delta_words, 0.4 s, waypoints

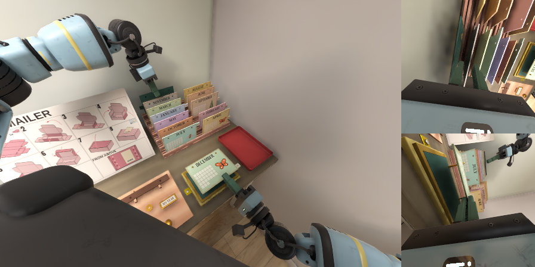R 89 450 208, -58 0 82, -1 -100 0, 3. L -191 294 516, 16 98 14, 56 3 -83, 22. Base. Head 22 47. Camera 515, 0 73 68, 100 0 0

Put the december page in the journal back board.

R down 8 tipnear 2 tipright 1 close 2 L right 1 down 17 near 1 B500500500 E499500
